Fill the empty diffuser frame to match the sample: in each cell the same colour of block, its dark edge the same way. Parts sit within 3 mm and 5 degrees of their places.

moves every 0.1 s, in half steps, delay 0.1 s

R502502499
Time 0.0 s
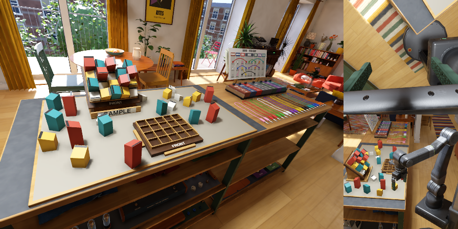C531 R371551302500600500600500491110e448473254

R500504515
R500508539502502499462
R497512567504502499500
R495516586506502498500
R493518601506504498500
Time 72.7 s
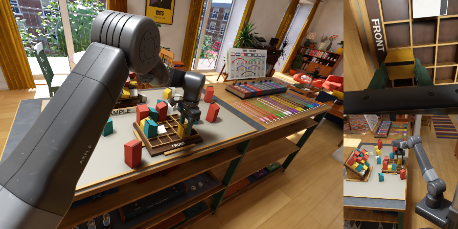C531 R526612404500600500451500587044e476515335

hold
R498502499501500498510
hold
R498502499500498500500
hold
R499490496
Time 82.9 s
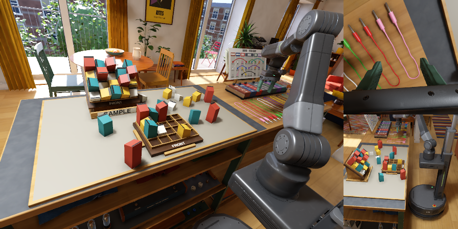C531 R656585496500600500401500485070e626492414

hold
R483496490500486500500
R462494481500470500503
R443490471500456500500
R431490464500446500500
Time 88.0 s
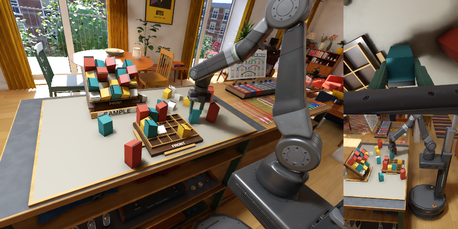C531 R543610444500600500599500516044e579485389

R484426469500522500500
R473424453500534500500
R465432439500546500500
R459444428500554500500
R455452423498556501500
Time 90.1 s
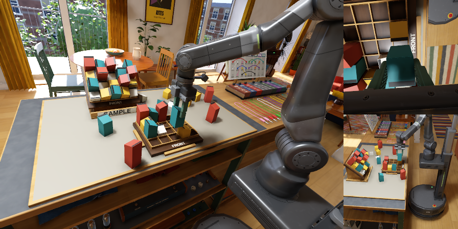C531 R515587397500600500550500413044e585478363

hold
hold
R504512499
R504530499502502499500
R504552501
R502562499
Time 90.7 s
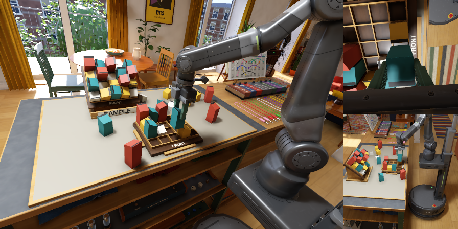C531 R516590397500600500549500413044e584478363

R502554499
R502538499
R504526501
R504520501
R502520499
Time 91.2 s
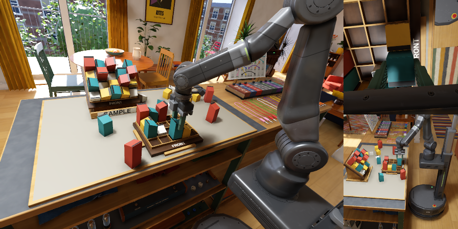C531 R516603398500600500549500413044e576481365

R502524499
R504524501
hold
hold
R504498501502500499510
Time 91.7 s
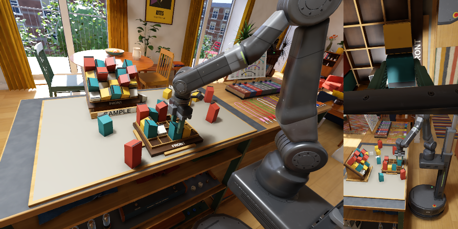C531 R516607397500600500549500413044e573482366

hold
R504498501
R504498501499500498500
hold
hold
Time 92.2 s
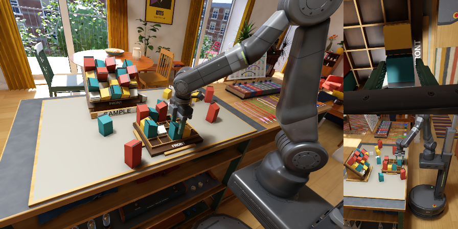C531 R516607397500600500549500413054e573482366

R502496499
R502484499
R502466501500500500518
R502450501
R503442503500498500500
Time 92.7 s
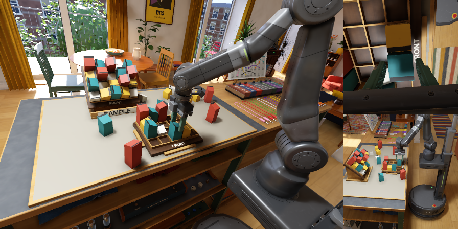C531 R516602398500600500549500413054e575481365

R508438523500486500500
R514438546500470500500
R519448574500452500500
R524460591500440500500
R526476601500434500500
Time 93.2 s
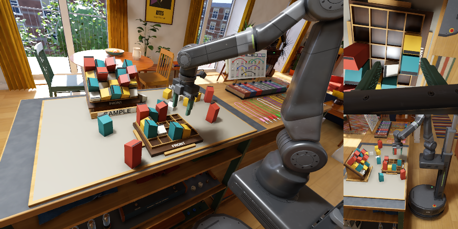C531 R519587409500600500571500430072e584478366

R527490603502432499500
R525504603502432499500
R525512603502432499500
R527516603502432499500
R527518603502432499500
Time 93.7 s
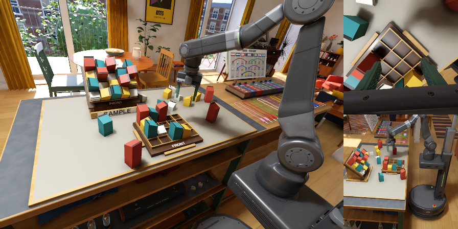C531 R525587437499600500599501485072e582481377

R527518603502430499500
R524518601502430499500
R526516601500432500500
R526518601500432500500
R527520603502432499500
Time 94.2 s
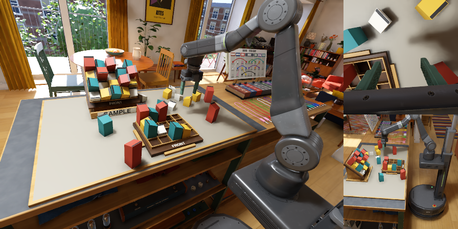C531 R532592465499600499588501548072e577489394

R526520599502432499500
R524524593502436499500
R521530581502444499500
R516532560502460499500
R510530539501474502500
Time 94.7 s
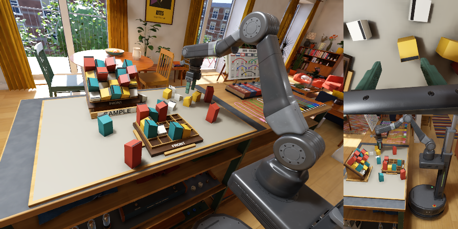C531 R538599490500600500548500588072e574500412

R505516517501486502500
R503504503502496499500
hold
hold
hold
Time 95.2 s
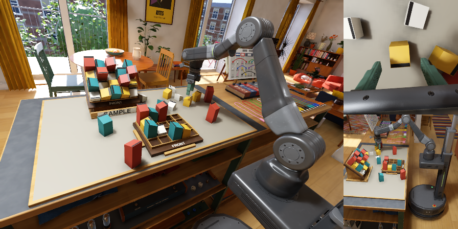C531 R539602494500600500540500592072e573504417

hold
R499512496
R497526495
R499542496
R501548498
R502540499
R502524499
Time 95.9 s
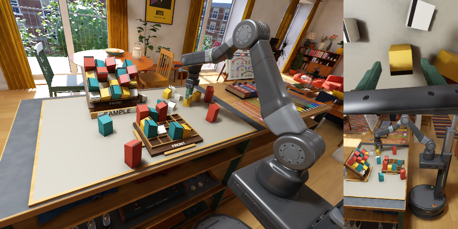C531 R539611493500600500540500592072e571507419

R501510498
hold
hold
R500498500500500500461
hold
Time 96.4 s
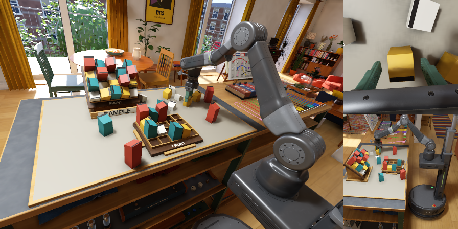C531 R539614493500600500540500591072e571508420

hold
hold
hold
hold
R501496498
R501484498
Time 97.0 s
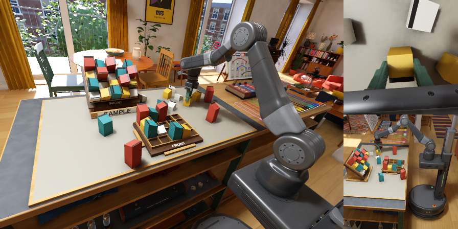C531 R539614494500600500540500591044e570508420

R501468496
R495448483500504500500
R490432463500508500500
R483424444500512500500
R477428429500514500500
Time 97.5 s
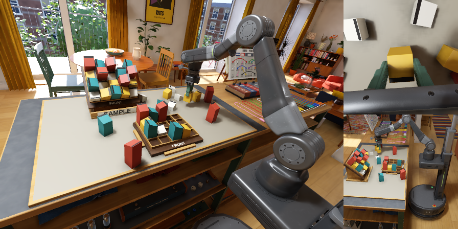C531 R537602488500600500544500590044e572503415

R472440416498516501500
R470450409498518501500
R471456404500520500500
R470458402500520500500
R469460403498520501500
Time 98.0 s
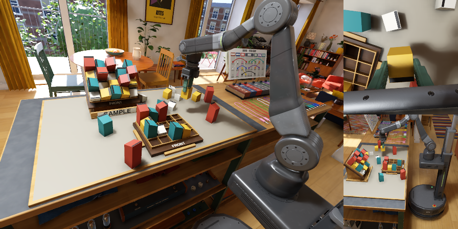C531 R529588465500600501559500581044e576490397

R469460405498520501500
R469460405498520501500
R471460404500520500500
R471460404500520500500
R471462404498520501500
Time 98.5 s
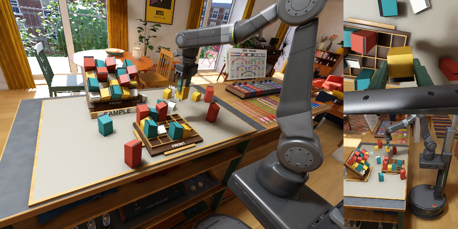C531 R520577439500600501573500568044e580482380

R470482402498522501500
R469504403498522501500
R471526412498518501500
R476540426500514500500
R486542446500512500500
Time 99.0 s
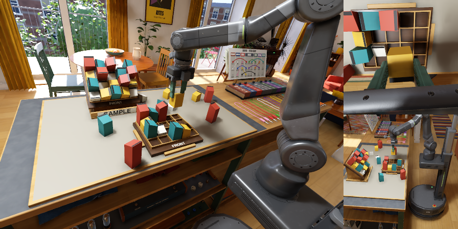C531 R512577414500600500584500554044e582479369

R491534465499508502500
R496520485
hold
R504498499500500500500
hold
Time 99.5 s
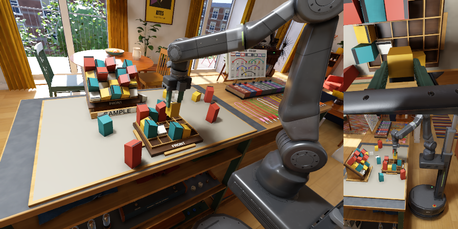C531 R509584408499600500587501549044e579480367

R502500499
R502512501
R502528501
R502546499
R504558499
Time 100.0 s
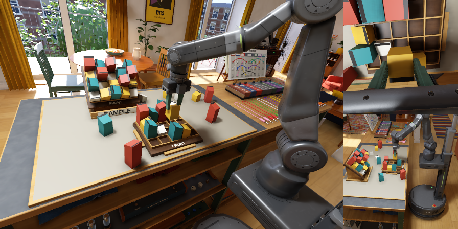C531 R509588408500600500587500549044e578481367

R502562499502500499500
R502560499
R502548499500500500500
R504534499
R504524499
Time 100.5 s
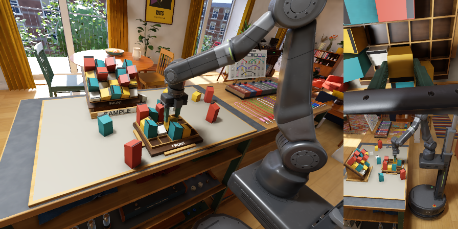C531 R509604408500600500587500549044e570485370

R502520499
R502520499
R504520499
R504512499
hold
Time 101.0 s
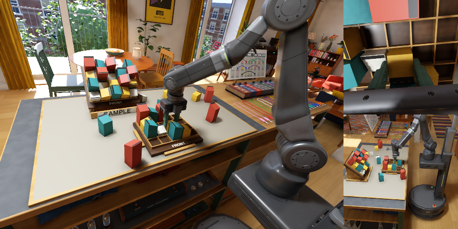C531 R509610408500600500587500549044e566487371

hold
R502500499500500500511
hold
hold
hold
R502490499
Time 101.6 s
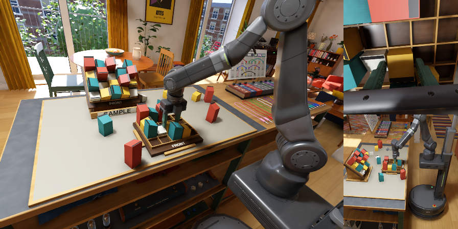C531 R509610408500600500587500549055e566487371

R502478499
R504466499500500500518
R504458501
R503448512
R503434528502502501500
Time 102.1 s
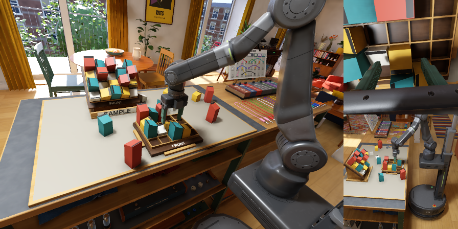C531 R509602408500600500587500549073e569485370

R504424548504504501500
R503422567507506502500
R504440588509506502500
R504466602511506501500
R504486611513508501500
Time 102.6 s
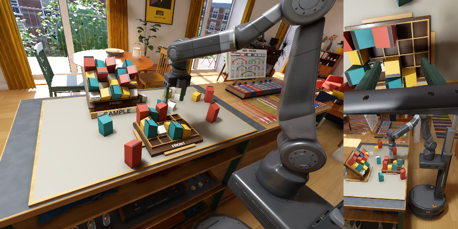C531 R510585426499600506589498546073e576482372

R504496612513508503500
R505500614511508503500
R506506612511508503500
R504514612514508505500
R504518611514508505500
